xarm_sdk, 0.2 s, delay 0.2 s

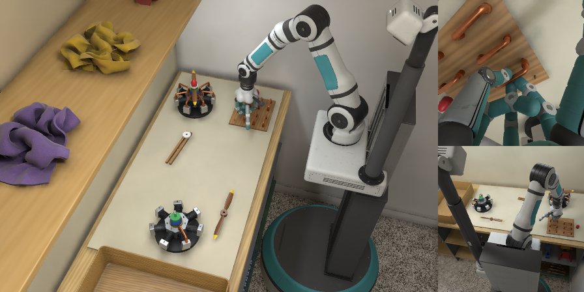R 482 -190 65, 0 0 -100, 100 1 0, 6, tips 0 -11 147, 110 -36 130, 7 9 147, -6 9 147, 20 7 93. Base. Camera 178 1287 1487, 19 -65 -74, -96 -28 0
arm.set_servo_cartesian([481.9, -189.7, 65.4, 179.9, 0.2, 90.4])
arm.set_gripper_position(30)
arm.move_thumb(0.0, -10.8, 147.2)
arm.move_index(110.0, -36.2, 130.2)
arm.move_middle(6.7, 8.8, 147.0)
arm.move_ring(-5.9, 8.8, 147.1)
arm.move_little(19.9, 6.6, 93.3)
base.move(0.0, 0.0, 0.0)

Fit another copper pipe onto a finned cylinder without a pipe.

arm.set_servo_cartesian([485.0, -142.5, 125.9, 179.3, 0.1, 97.2])
arm.set_gripper_position(0)
arm.move_thumb(0.0, -1.0, 142.0)
arm.move_index(111.3, -36.7, 129.0)
arm.move_middle(1.5, 0.9, 142.4)
arm.move_ring(0.3, 0.9, 141.7)
arm.move_little(20.0, 6.6, 94.0)
base.move(0.0, 0.1, 0.0)
